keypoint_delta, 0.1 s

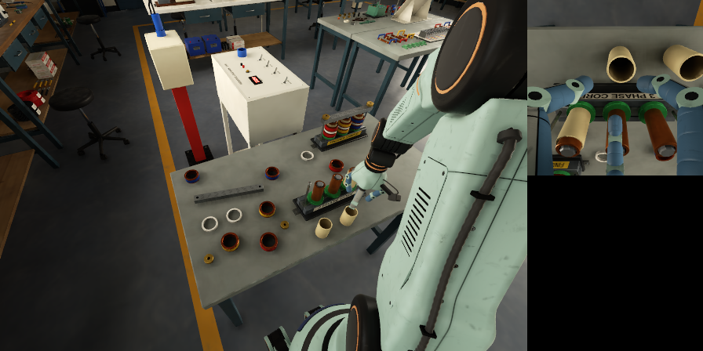R 302 581 404, 0 100 0, -100 0 9, 55, tips 0 -36 147, 31 18 146, -31 18 146. Base. Camera 709, 0 76 65, 100 0 0

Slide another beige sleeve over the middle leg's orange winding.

R497515488504500497496500498t500499500i501501500m500500500
